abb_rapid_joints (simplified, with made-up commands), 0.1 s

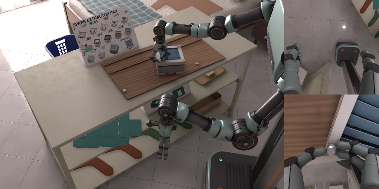R joints 48 9 36 6 -84 135, 638 -328 118, 0 0 -100, -79 -61 0, 21, tips 0 -20 130, 12 19 130, -12 19 131. L joints 21 14 94 15 -115 91, 512 318 192, 0 0 -100, 0 -100 0, 126, tips 0 75 145, 12 -74 147, -12 -74 147. Torso joints 853. Base. Camera 450 1027 1214, 15 -68 -71, -98 -20 -2
T_ROB_R: MoveAbsJ [48.2,8.7,36.1,5.6,-84.4,135.2], v10, fine, tool0;
T_ROB_R: g_MoveTo 21.3;
T_ROB_R: Set_thumb [0.0,-19.6,129.6];
T_ROB_R: Set_index [11.5,18.5,130.5];
T_ROB_R: Set_middle [-11.5,19.0,131.1];
T_ROB_L: MoveAbsJ [21.1,14.1,93.8,14.6,-114.7,91.0], v10, fine, tool0;
T_ROB_L: g_MoveTo 126.1;
T_ROB_L: Set_thumb [0.0,75.1,145.4];
T_ROB_L: Set_index [11.5,-74.1,146.5];
T_ROB_L: Set_middle [-11.5,-74.1,146.5];
Set_torso [852.6];
Set_base [0.0,0.0,0.0];

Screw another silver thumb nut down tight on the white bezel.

T_ROB_R: MoveAbsJ [47.6,8.8,37.0,5.7,-84.7,109.3], v40, fine, tool0;
T_ROB_R: g_MoveTo 21.2;
T_ROB_R: Set_index [11.5,18.6,130.4];
T_ROB_R: Set_middle [-11.5,19.5,131.1];
Set_base [-0.1,0.0,0.0];
